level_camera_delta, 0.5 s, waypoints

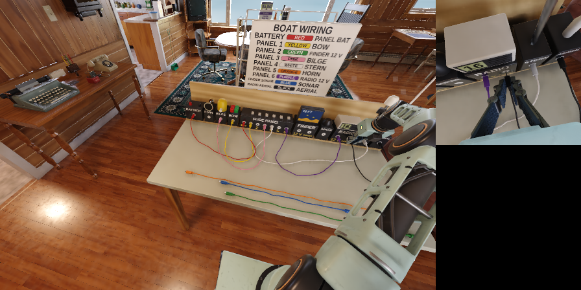R 685 568 586, 18 89 43, 97 -7 -25, 13. Base. Camera 637, 0 72 70, 100 0 0

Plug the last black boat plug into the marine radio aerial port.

R505500522500500500495 B500500500
